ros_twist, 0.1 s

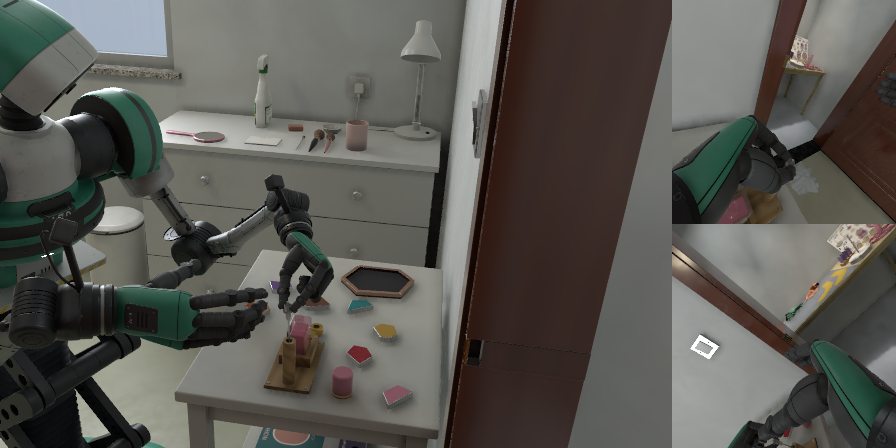R 583 -93 301, 10 99 -8, 99 -10 -5, 96, tips 15 -12 123, 21 106 124, 4 106 125, -13 107 122, -28 104 102. L 554 107 159, 7 -82 -57, -100 -8 -1, 1, tips 15 -34 124, 16 -55 126, 6 -44 69, -9 -40 60, -21 -39 54. Camera 1058 -648 708, -45 79 -41, 86 51 4

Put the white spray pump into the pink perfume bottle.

right_twist: {linear: {x: 0.000, y: 0.000, z: 0.000}, angular: {x: 0.00, y: 0.00, z: 0.00}}
right_gripper: {position: 0.096}
right_thumb: {thumb_x: 0.000, thumb_y: 0.000, thumb_z: 0.000}
right_index: {index_x: 0.000, index_y: 0.000, index_z: 0.000}
right_middle: {middle_x: 0.000, middle_y: 0.000, middle_z: 0.000}
right_ring: {ring_x: 0.000, ring_y: 0.000, ring_z: 0.000}
right_little: {little_x: 0.000, little_y: 0.000, little_z: 0.000}
left_twist: {linear: {x: -0.068, y: 0.147, z: 0.034}, angular: {x: 0.00, y: 0.00, z: 0.00}}
left_gripper: {position: 0.000}
left_thumb: {thumb_x: 0.002, thumb_y: 0.013, thumb_z: 0.003}
left_index: {index_x: 0.000, index_y: -0.009, index_z: 0.010}
left_middle: {middle_x: 0.000, middle_y: 0.000, middle_z: 0.000}
left_ring: {ring_x: -0.010, ring_y: -0.009, ring_z: 0.003}
left_little: {little_x: -0.001, little_y: -0.010, little_z: 0.005}
